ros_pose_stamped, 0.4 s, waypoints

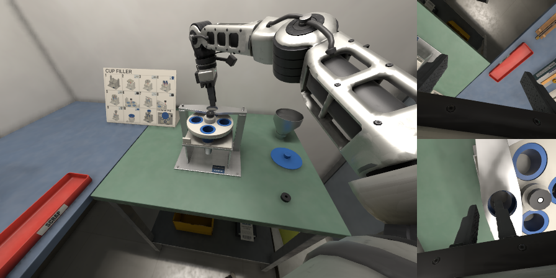R 585 -236 224, -9 -16 -98, -87 49 0, 24. L 288 184 475, 0 0 -100, 0 100 0, 110. Base. Head -22 40. Camera 120 -32 458, 71 -28 -64, -37 -93 0
right_pose: {position: {x: 0.5852, y: -0.2357, z: 0.2242}, orientation: {x: 0.504, y: -0.859, z: 0.046, w: 0.077}}
right_gripper: {position: 0.0243}
left_pose: {position: {x: 0.2880, y: 0.1840, z: 0.4748}, orientation: {x: 0.000, y: -1.000, z: 0.000, w: 0.000}}
left_gripper: {position: 0.1100}
base: {forward: 0.0000, left: 0.0000, turn_left: 0.000}
head: {pan: -0.378, tilt: 0.697}

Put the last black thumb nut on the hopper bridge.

right_pose: {position: {x: 0.5318, y: -0.2546, z: 0.2526}, orientation: {x: 0.636, y: -0.768, z: 0.050, w: 0.058}}
right_gripper: {position: 0.0401}
left_pose: {position: {x: 0.2874, y: 0.1842, z: 0.4750}, orientation: {x: 0.000, y: -1.000, z: 0.000, w: 0.000}}
